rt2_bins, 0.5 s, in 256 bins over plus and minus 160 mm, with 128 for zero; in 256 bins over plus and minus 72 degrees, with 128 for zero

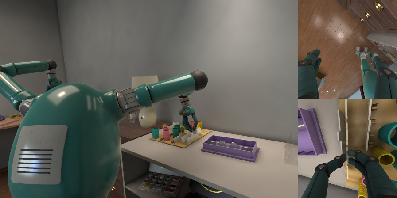R 426 -520 68, -15 -22 -96, 54 80 -27, 0, tips 0 -9 146, 12 8 147, -12 8 147. L 376 379 300, 0 0 -100, 0 -100 0, 126, tips 0 75 145, 12 -74 147, -12 -74 147. Base. Camera -668 -456 404, 98 18 -12, 17 -98 -7

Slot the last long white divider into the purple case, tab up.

0 128 128 133 128 128 128 255 128 131 127 128 126 127 128 125 127 128 128 128 128 128 128 0 128 128 128 128 128 128 128 128 128 128 128 128
